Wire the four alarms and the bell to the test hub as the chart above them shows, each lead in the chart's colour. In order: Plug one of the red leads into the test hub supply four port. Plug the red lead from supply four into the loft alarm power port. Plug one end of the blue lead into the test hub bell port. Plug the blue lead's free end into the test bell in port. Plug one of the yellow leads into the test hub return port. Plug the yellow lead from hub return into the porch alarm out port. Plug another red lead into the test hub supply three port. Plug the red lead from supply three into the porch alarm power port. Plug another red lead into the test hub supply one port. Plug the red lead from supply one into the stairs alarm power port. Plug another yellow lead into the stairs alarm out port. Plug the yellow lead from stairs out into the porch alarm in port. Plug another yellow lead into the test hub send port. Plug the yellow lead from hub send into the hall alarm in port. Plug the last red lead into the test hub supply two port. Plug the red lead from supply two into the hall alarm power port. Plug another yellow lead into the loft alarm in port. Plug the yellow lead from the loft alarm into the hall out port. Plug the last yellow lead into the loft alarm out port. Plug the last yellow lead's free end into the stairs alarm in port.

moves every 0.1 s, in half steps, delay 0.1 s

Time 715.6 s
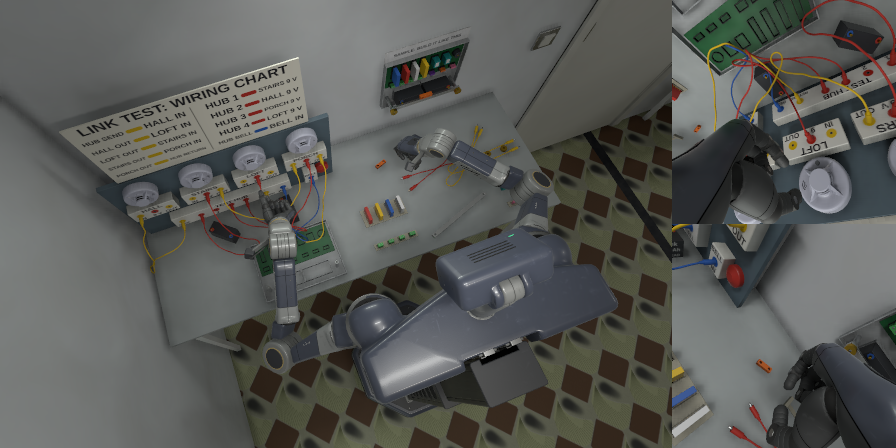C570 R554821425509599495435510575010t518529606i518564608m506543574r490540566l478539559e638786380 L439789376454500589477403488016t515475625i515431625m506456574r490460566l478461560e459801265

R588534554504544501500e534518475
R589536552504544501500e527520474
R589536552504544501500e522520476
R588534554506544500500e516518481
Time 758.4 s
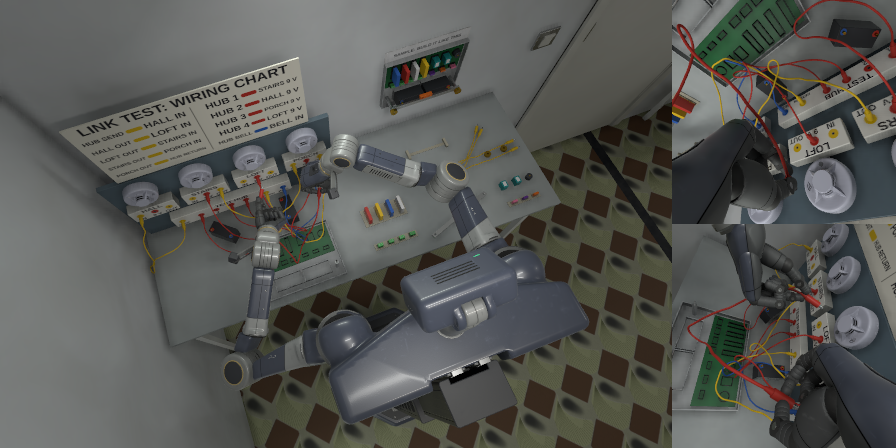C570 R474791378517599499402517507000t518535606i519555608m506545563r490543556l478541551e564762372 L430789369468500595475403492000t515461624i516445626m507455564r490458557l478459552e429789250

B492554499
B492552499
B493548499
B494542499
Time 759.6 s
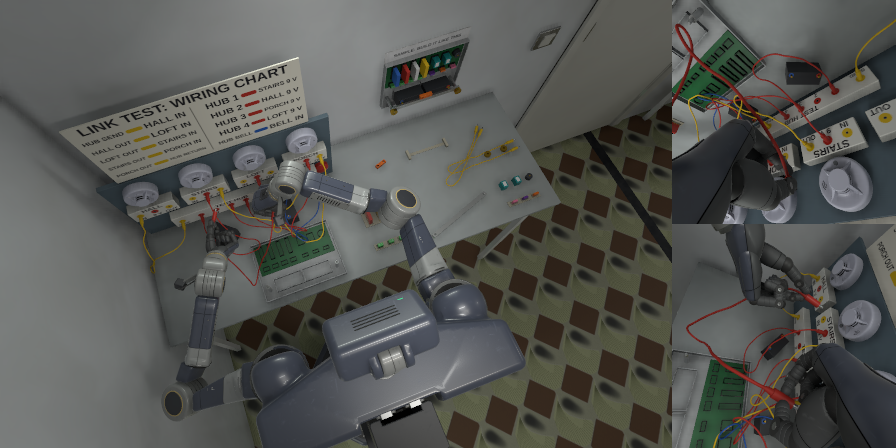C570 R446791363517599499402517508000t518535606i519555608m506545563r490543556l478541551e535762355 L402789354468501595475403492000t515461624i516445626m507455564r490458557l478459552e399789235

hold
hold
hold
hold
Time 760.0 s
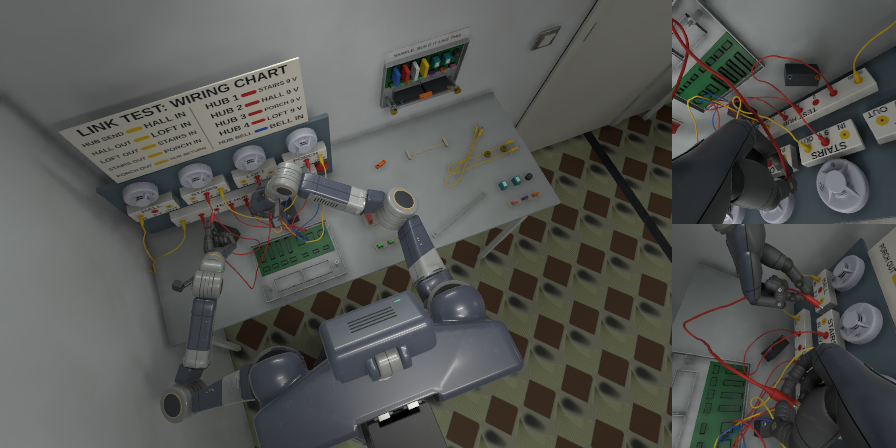C570 R445791362517598499402517508000t518535606i519555608m506545563r490543556l478541551e535761355 L401789353468500595475404492000t515461624i516445626m507455564r490458557l478459552e399789234

Rt501511495l500501500
hold
hold
hold
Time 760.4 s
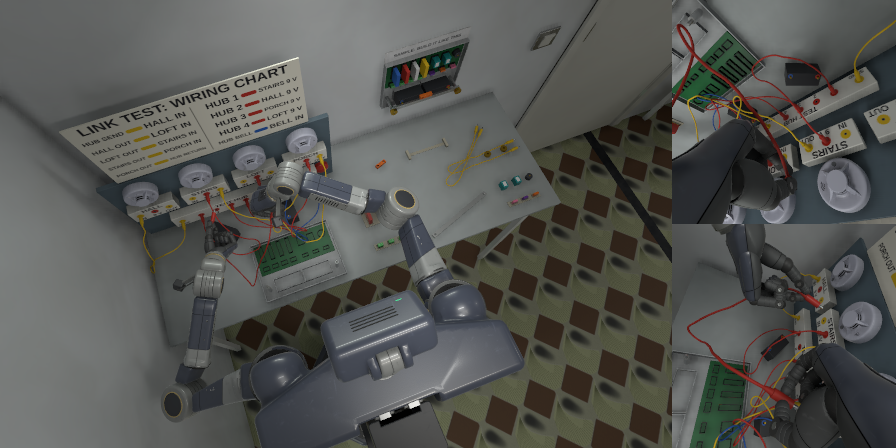C570 R445791362517598499402517508000t518535606i519555608m506545563r490543556l478542551e535762355 L401789353468500595475403492000t515461624i516445626m507455564r490458557l478459552e399789234

hold
hold
hold
R503510499500504500500 L497500497501498492500
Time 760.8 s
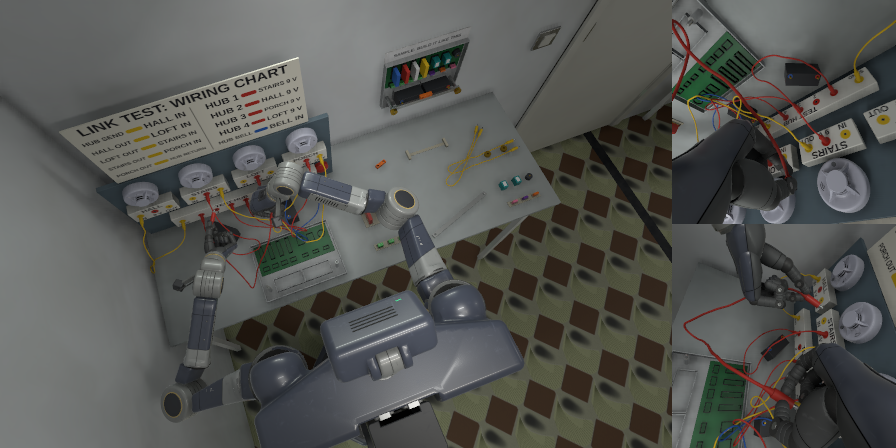C570 R445791362517598499402517508000t518535606i519555608m506545563r490543556l478542551e535762355 L401789353468500595475403492000t515461624i516445626m507455564r490458557l478459552e399789234

R501528498500512500500 L489504496502494479500
R501552498500522500500 L477510493502488462500
R500572500500528500500 L469514492501484447500
R500580500499532502500 L464522493503482441500
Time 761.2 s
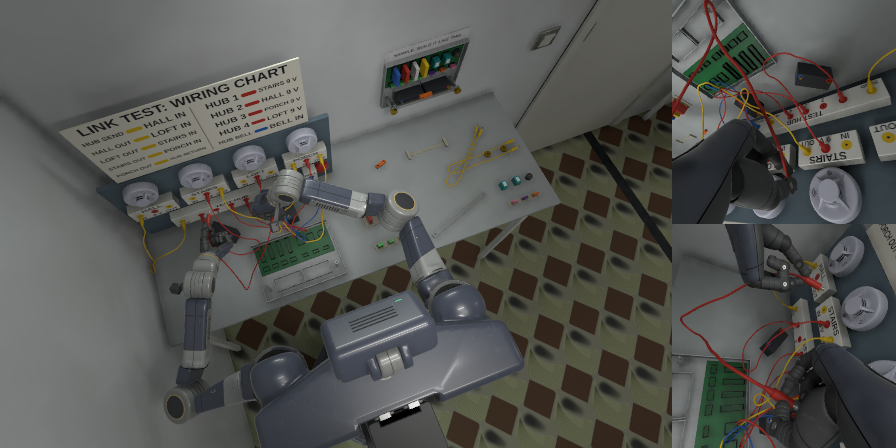C570 R444802362517598496404518522000t518535606i519555608m506545563r490543556l478542551e536768355 L395792352462509592451414488000t515461624i516445626m507455564r490458557l478459552e401792233

R500576500499532502500e506534496 L464534493503482443500
R501558498500524500500 L467556492502482445500
R501536498502514501500 L469578492502484449500
R501514498502506501500 L469592492503484452500
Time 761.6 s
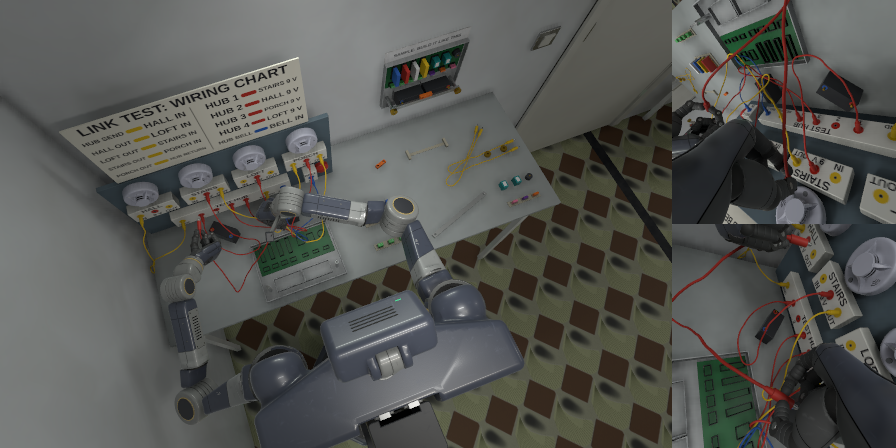C570 R444815362516598493409518538000t518535606i519555608m506545563r490543556l478542551e537773354 L388803350457524587424438479000t515461624i516445626m507455564r490458557l478459552e405797233

R503502499500502500500 L471598493503484454500e535542505
L473594498501488460500
L476586506500490466500
L481570523500492477500
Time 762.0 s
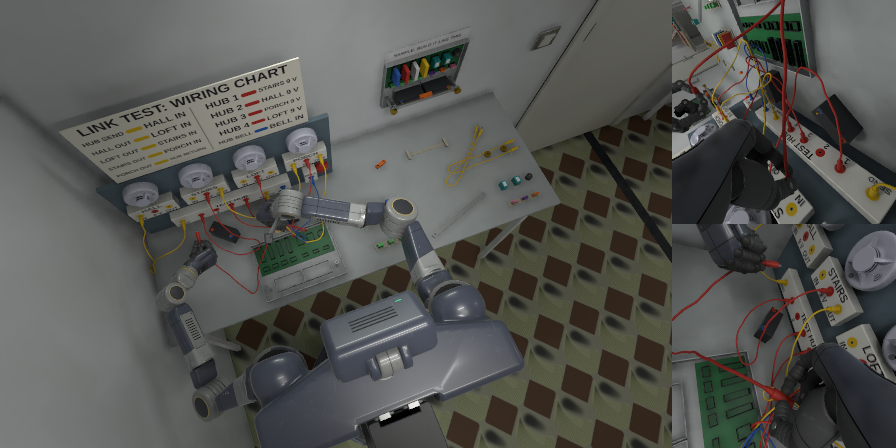C570 R444816362516599493410517540000t518535606i519555608m506545563r490543556l478542551e537774354 L381824350458537583411467470000t515461624i516445626m507455564r490458557l478459552e413807234

L485554539500496489500
L490544548
Ri503486489 L491538550
L497534546e489492545
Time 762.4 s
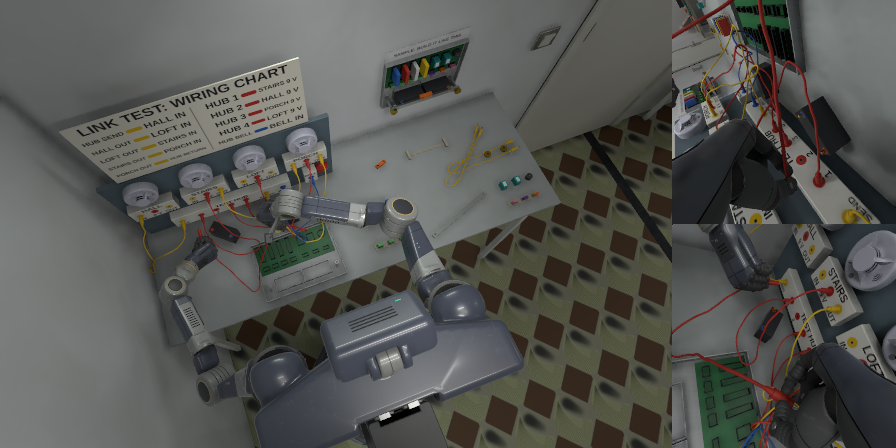C570 R444816362516599493410517540000t518535606i519555608m506545563r490543556l478542551e537774354 L377838360460540582409474468000t515461624i516445626m507455564r490458557l478459552e413809246

L506530541e494494538
R503498497 L518524531e502502529
L526520523e507506520
L531520519e509508514
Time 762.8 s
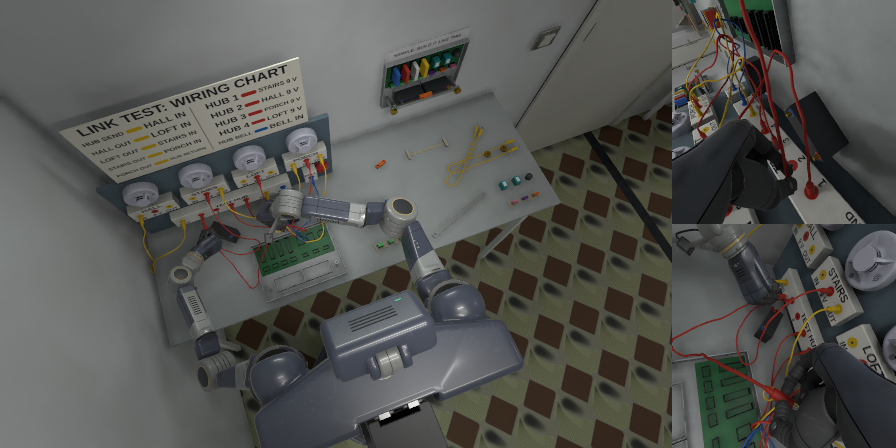C570 R444816362516598493410517540000t518535606i519555608m506545563r490543556l478542551e537774354 L379844368459540582409474467000t515461624i516445626m507455564r490458557l478459552e412809252

L535518520e509506514
L536514518
L535512515
L529508513
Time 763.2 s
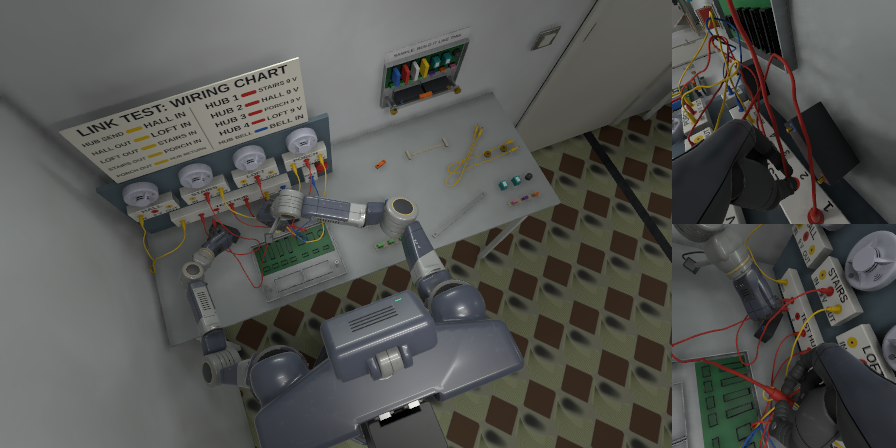C570 R444816362516599493410517540000t518535606i519555608m506545563r490543556l478542551e537774354 L387848372459540582409474468000t515461624i516445626m507455564r490458557l478459552e415811254

L521502508
L512500502
hold
hold
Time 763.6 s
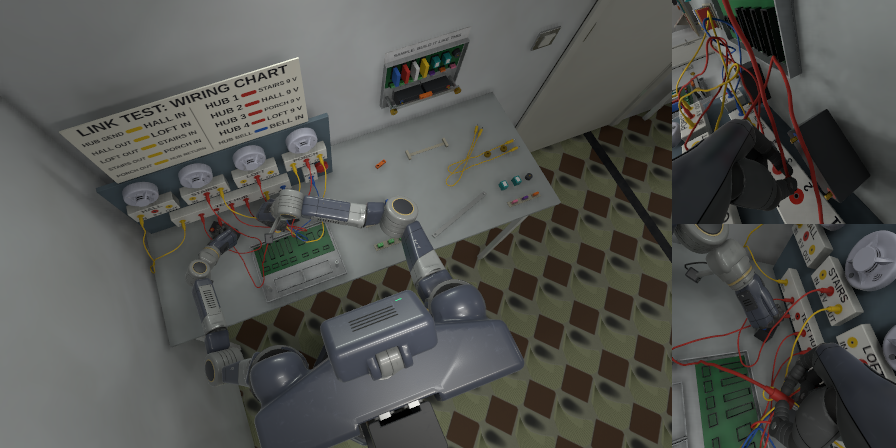C570 R444816362516598493410517540000t518535606i519555608m506545563r490543556l478542551e537774354 L389849374459540582409474467000t515461624i516445626m507455564r490458557l478459552e416811255

hold
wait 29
Rt500511496
hold
hold
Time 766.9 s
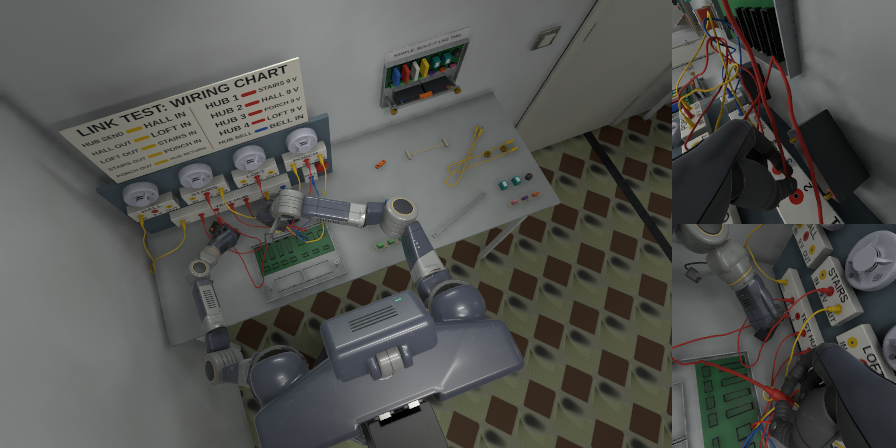C570 R444816362516598493410517540000t518535606i519555608m506545563r490543556l478542551e537774354 L389849374459540582409474468000t515461625i516445626m507455564r490458557l478459552e416811255

L503496503
L501494509498500499500
L497494514498502499500
L496494516498502499500
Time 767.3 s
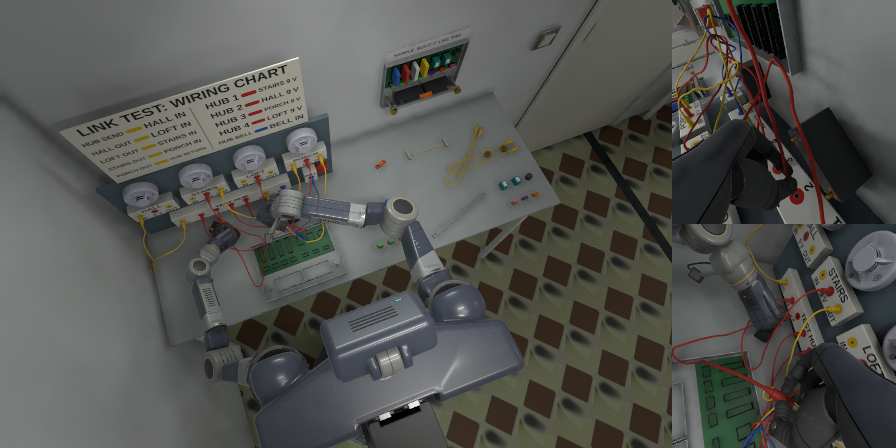C570 R444816362516599493410517540000t518535606i519555608m506545563r490543556l478542551e537774354 L388849376460541582409474468000t515461624i516445626m507455564r490458557l478459552e415810257

L499494515498502499500
L498496512
L498496510
L499496508500500500500
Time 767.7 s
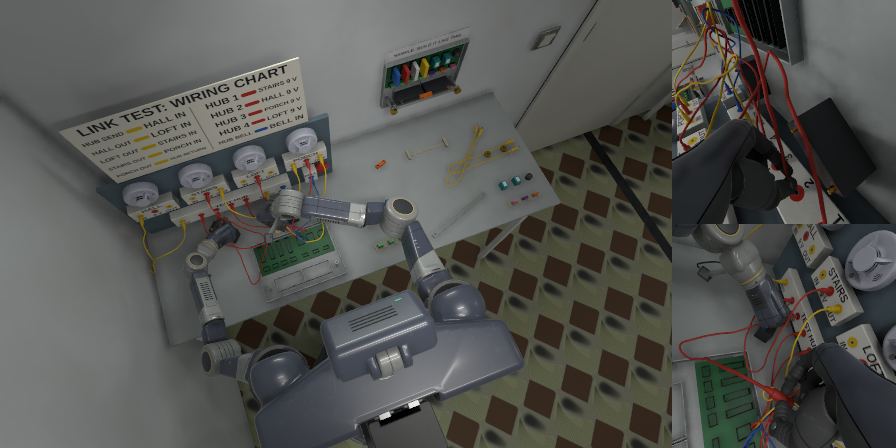C570 R444816362516598493410517540000t518535606i519555608m506545563r490543556l478542551e537774354 L387848379461542582408474469000t515461625i516445626m507455564r490458557l478459552e413808261

L500498504
L501498503
hold
hold
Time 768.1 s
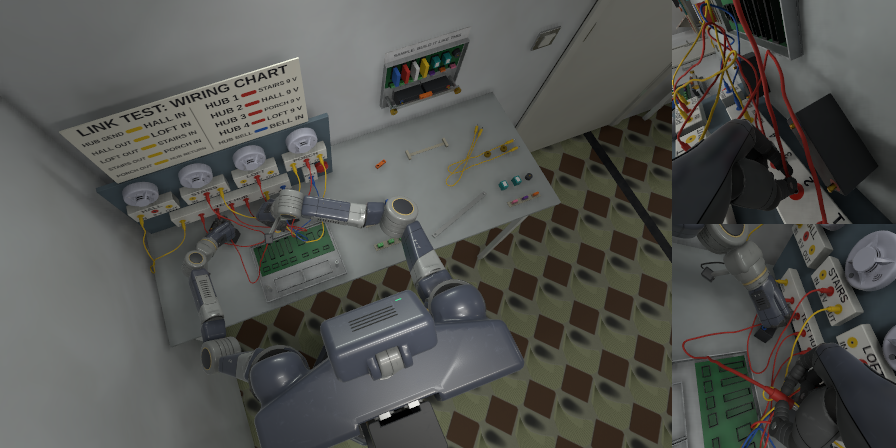C570 R444816362516599493410517540000t518535606i519555608m506545563r490543556l478542551e537774354 L387848380461542582408474470000t515461624i516445626m507455564r490458557l478459552e413808262

hold
hold
hold
hold
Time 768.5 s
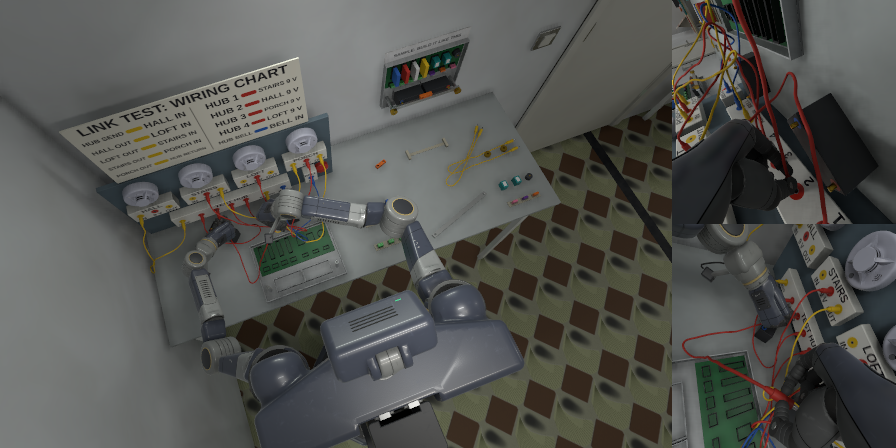C570 R444816362516599493410517540000t518535606i519555608m506545563r490543556l478542551e537774354 L387848380461542582408474470000t515461624i516445626m507455564r490458557l478459552e413808262

hold
hold
hold
hold
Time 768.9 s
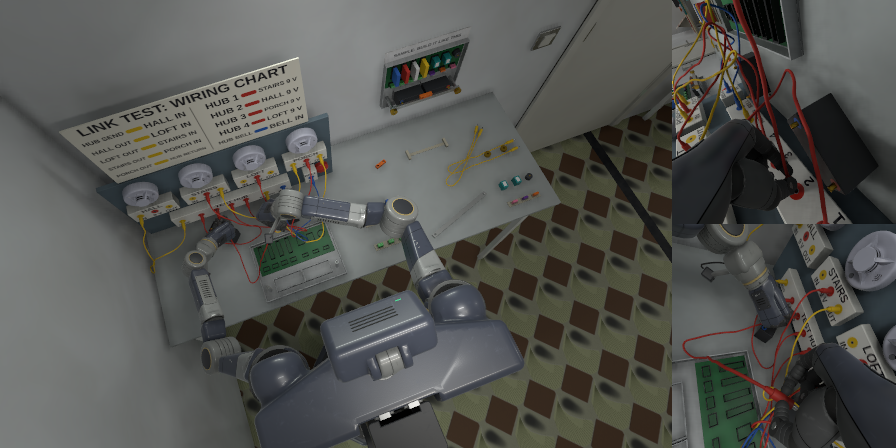C570 R444816362516599493410517540000t518535607i519555608m506545563r490543556l478542551e537774354 L387848380461542582408474470000t515461624i516445626m507455564r490458557l478459552e413808262

hold
hold
hold
hold
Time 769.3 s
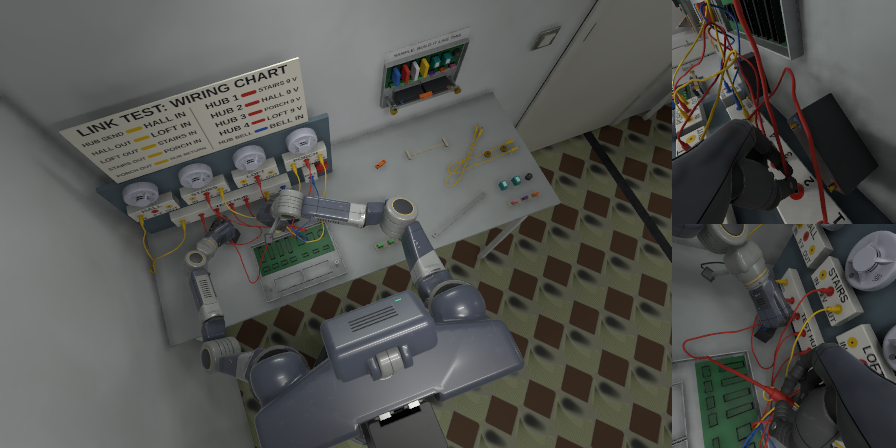C570 R444816362516599493410517540000t518535607i519555608m506545563r490543556l478542551e537774354 L387848380461542582408474470000t515461624i516445626m507455564r490458557l478459552e413808262

hold
hold
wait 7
L504498495
L505498491
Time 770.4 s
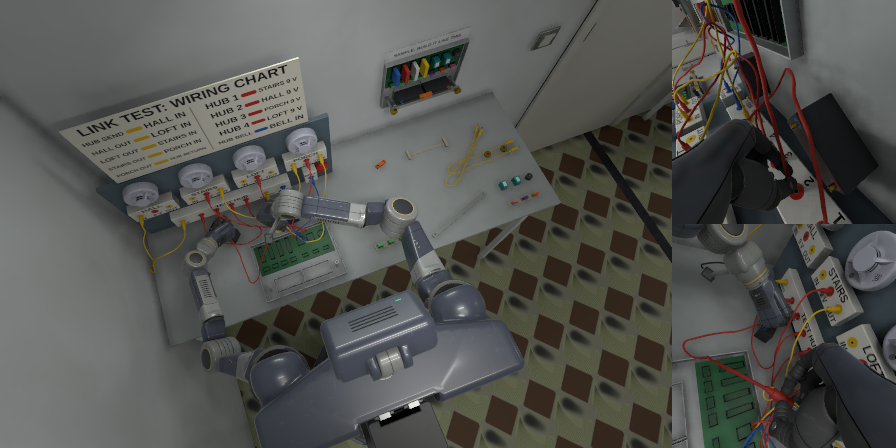C570 R444816362516598493410517540000t518535607i519555608m506545563r490543556l478542551e537774354 L387848380461542582408474469000t515461624i516445626m507455564r490458557l478459552e413808262

L508498484
L510498478
L509498482e499502485
L507498488
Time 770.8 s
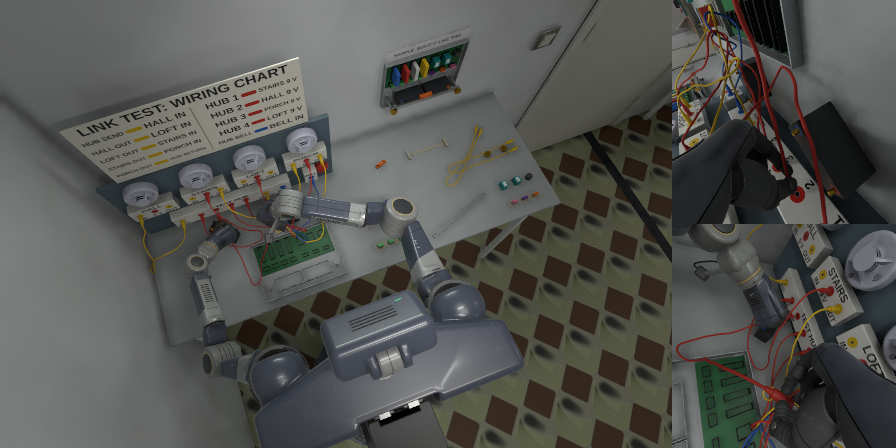C570 R444816362516598493410517540000t518535607i519555608m506545563r490543556l478542551e537774354 L388848377461542582408474469000t515461624i516445626m507455564r490458557l478459552e414809259

L505498493
L503498497
hold
hold
hold
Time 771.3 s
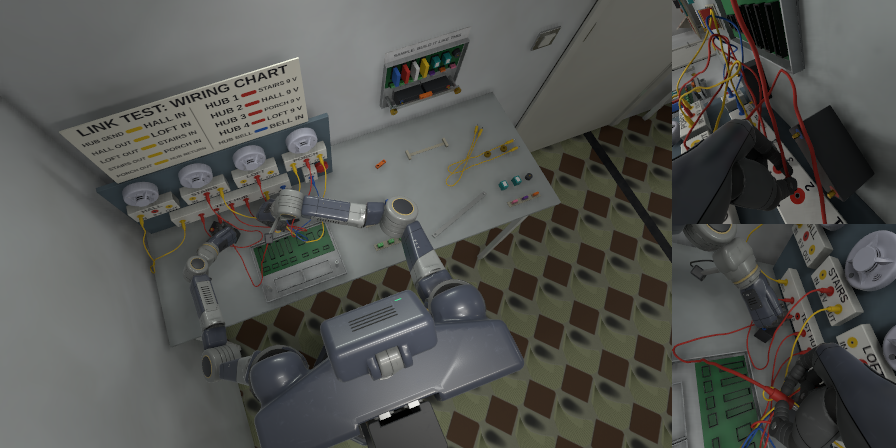C570 R444816362516599493410517540000t518535607i519555608m506545563r490543556l478542551e537774354 L389848376461542582408474469000t515461624i516445626m507455564r490458557l478459552e414809257

hold
hold
L503496497
hold
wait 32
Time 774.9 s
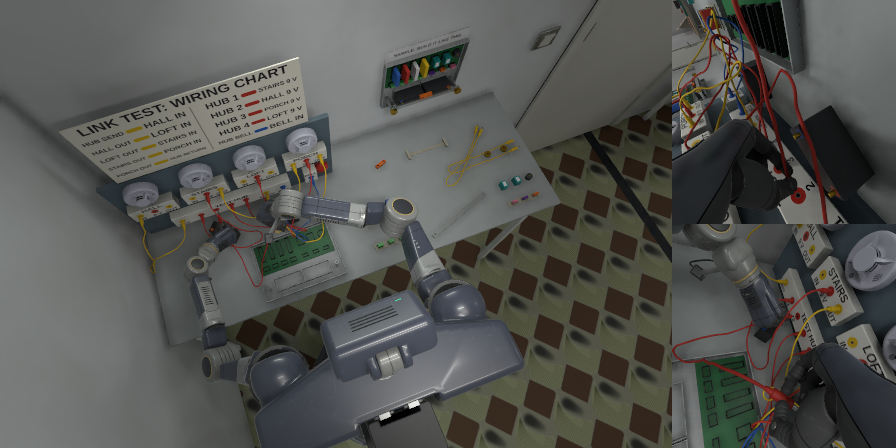C570 R444816362516598493410517540000t518535607i519555608m506545563r490543556l478542551e537774354 L389848375461542582408474469000t515461624i516445626m507455564r490458557l478459552e414809257

hold
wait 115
R510510502505500510500
R518524505510500523500
R529544509517500539500
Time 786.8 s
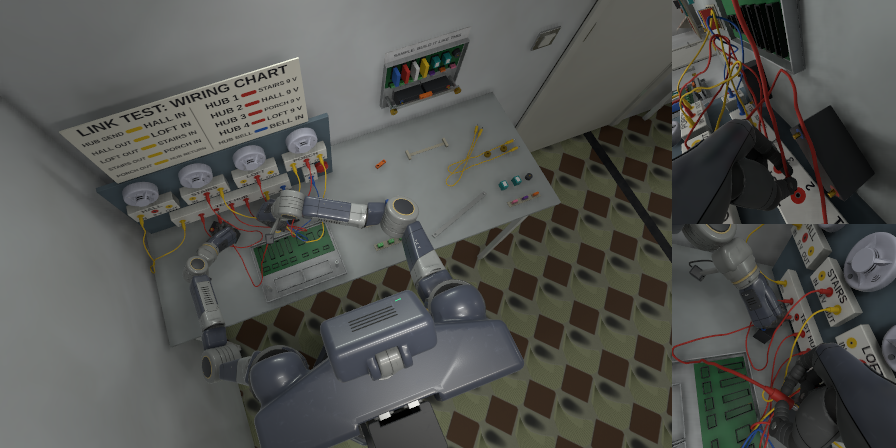C570 R444817362513599494410514540000t518534607i519555608m506545563r490543556l478542551e539775354 L389848375461542582408474469000t515461624i516445626m507455564r490458557l478459552e414809257

R537560510523500552500
R539568509526500559500e624618449
R536566505526500559500e612620421
R527550502519498546500e576596420
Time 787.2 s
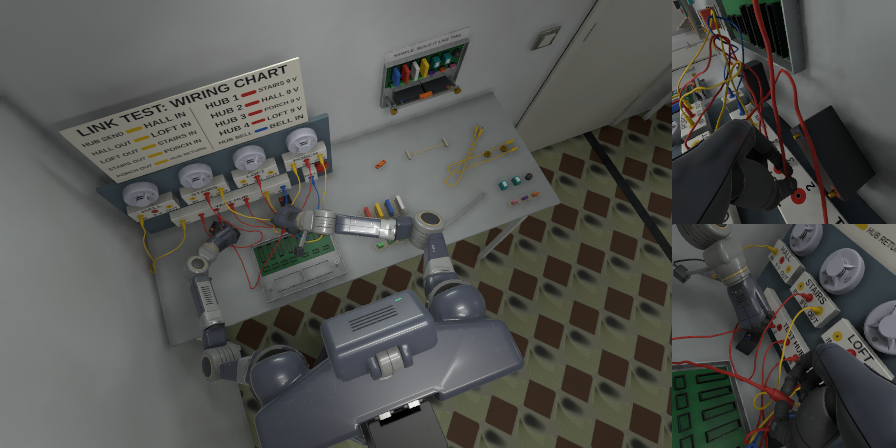C570 R450831366472595513413469539000t518534607i519555608m506545563r490543556l478542551e569803344 L389848376461542582408474470000t515461624i516445626m507455564r490458557l478459552e414809257

R517532500513498528500e541560439
R508516501508500514500e516526470
hold
hold
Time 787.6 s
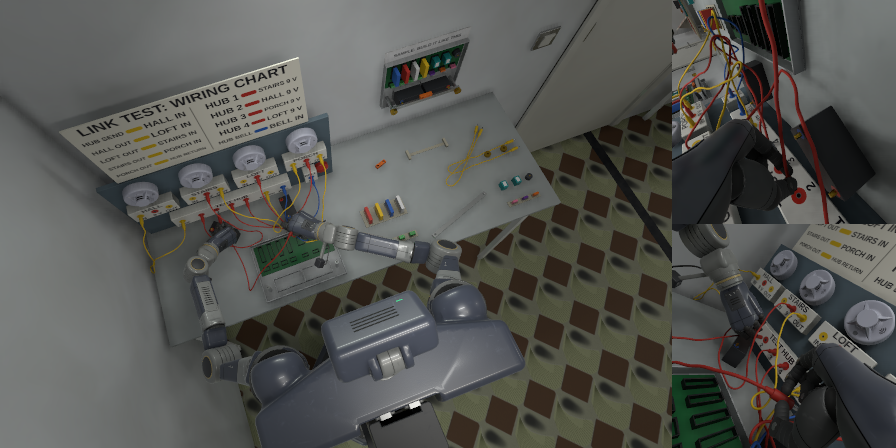C570 R453837367454587521421450535001t518534607i519555608m506545563r490543556l478542551e574811335 L389848375461542582408474469000t515461624i516445626m507455564r490458557l478459552e414809257

hold
hold
hold
L499498502
L497500507498500499500
